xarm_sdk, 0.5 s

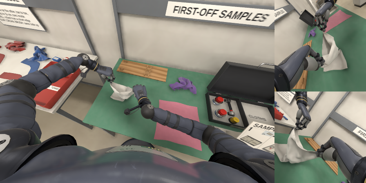R 469 56 1002, 53 21 -82, 77 30 57, 0, tips 16 44 125, 24 47 125, 6 49 127, -10 43 56, -22 42 51. L 544 249 994, 1 -10 -99, -7 99 -10, 0, tips 15 -44 124, 24 -49 125, 7 -49 125, -10 -43 56, -22 -42 51. Base. Head 6 57. Camera 120 7 1546, 54 5 -84, 10 -100 0
right.set_servo_cartesian([469.4, 56.3, 1001.6, 145.5, -0.2, 111.4])
right.set_gripper_position(0)
right.move_thumb(16.1, 44.4, 125.0)
right.move_index(24.5, 47.3, 124.8)
right.move_middle(6.1, 49.4, 126.5)
right.move_ring(-10.0, 43.0, 55.9)
right.move_little(-21.8, 41.8, 51.1)
left.set_servo_cartesian([544.0, 248.9, 993.9, -174.2, 0.2, -175.9])
left.set_gripper_position(0)
left.move_thumb(15.2, -44.1, 124.0)
left.move_index(24.0, -49.0, 125.3)
left.move_middle(6.9, -48.8, 124.8)
left.move_ring(-9.7, -42.9, 55.9)
left.move_little(-22.0, -42.1, 51.0)
base.move(0.0, 0.0, 0.0)
head.move(5.7, 57.2)

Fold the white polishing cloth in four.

right.set_servo_cartesian([456.3, 34.6, 1040.7, 147.5, 0.2, 108.2])
right.move_thumb(18.9, 74.2, 110.8)
right.move_index(18.6, 33.4, 118.7)
right.move_middle(4.2, 33.1, 116.3)
right.move_ring(-10.1, 43.3, 55.8)
right.move_little(-21.4, 41.8, 51.1)
left.set_servo_cartesian([526.1, 249.2, 1032.8, -169.8, 0.5, -162.1])
left.move_thumb(18.4, -71.2, 110.0)
left.move_index(19.1, -33.7, 118.9)
left.move_middle(4.9, -36.3, 117.8)
left.move_ring(-9.8, -43.1, 55.8)
left.move_little(-21.7, -42.2, 51.0)
base.move(-0.1, 0.0, 0.0)
head.move(5.9, 57.2)
